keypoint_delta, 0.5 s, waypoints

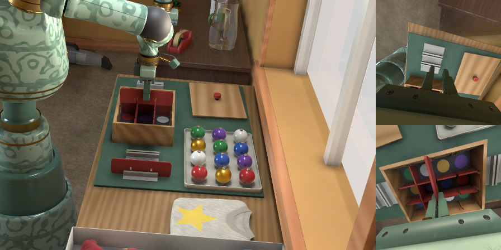R -54 889 1667, 0 100 0, 1 0 -100, 3. L -26 810 1947, 0 100 0, 100 0 0, 20. Base. Camera 1768, 5 51 86, 100 -9 0

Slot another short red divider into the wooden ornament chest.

R500507499500500495500500504 L500500500 B500500500
